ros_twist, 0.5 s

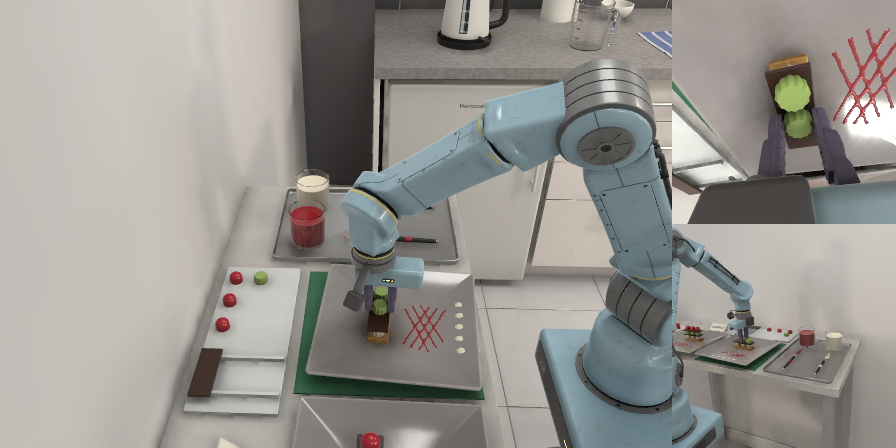R 500 -8 54, 0 -1 -100, -100 8 0, 25. Camera 507 718 728, 6 -81 -58, -100 -6 -2

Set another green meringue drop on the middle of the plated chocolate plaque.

twist: {linear: {x: 0.000, y: 0.000, z: 0.000}, angular: {x: 0.00, y: 0.00, z: 0.00}}
gripper: {position: 0.033}
